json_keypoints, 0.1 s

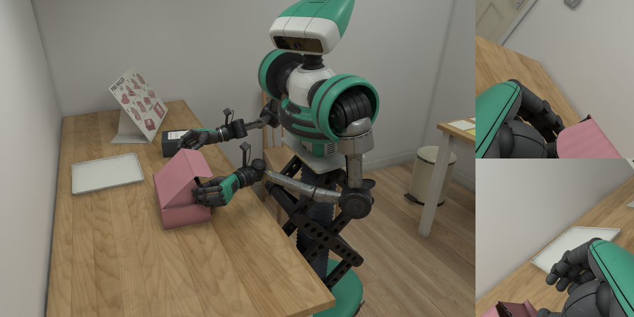R 448 -160 985, 81 47 -34, 54 -83 14, 28, tips 15 25 125, 21 68 126, 4 68 126, -12 70 122, -28 71 109. L 476 103 968, 94 -31 -14, -32 -94 -6, 0, tips 15 -37 124, 21 -51 125, 4 -51 125, -13 -47 121, -27 -52 109. Base. Camera 685 1074 1605, -30 -83 -47, -94 35 -2
{"right": {"points": [350.6, -215.7, 1026.7, 435.3, -139.4, 982.0, 461.2, -179.7, 988.7], "thumb": [14.9, 24.9, 124.6], "index": [21.2, 68.2, 125.7], "middle": [4.1, 68.4, 125.6], "ring": [-12.4, 69.6, 121.6], "little": [-27.9, 71.4, 109.2]}, "left": {"points": [363.3, 140.4, 983.9, 472.7, 93.2, 967.1, 479.2, 112.1, 968.2], "thumb": [15.0, -36.8, 124.4], "index": [21.2, -51.4, 124.5], "middle": [4.0, -50.9, 125.4], "ring": [-12.7, -47.4, 121.1], "little": [-26.9, -52.4, 108.7]}, "base": [0.0, 0.0, 0.000]}

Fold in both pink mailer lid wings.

{"right": {"points": [368.5, -227.6, 1052.2, 437.8, -147.1, 990.3, 471.7, -186.5, 999.5], "thumb": [14.9, 21.9, 124.6], "index": [21.2, 71.2, 125.7], "middle": [4.1, 71.4, 125.6], "ring": [-12.4, 72.6, 121.7], "little": [-27.9, 74.4, 109.2]}, "left": {"points": [363.7, 140.4, 982.8, 473.2, 93.1, 965.9, 479.7, 112.0, 967.0], "thumb": [14.9, -47.9, 120.9], "index": [20.3, -42.1, 120.8], "middle": [4.2, -48.3, 124.3], "ring": [-12.3, -46.9, 120.3], "little": [-27.3, -52.4, 108.7]}, "base": [-0.2, 0.1, 0.000]}
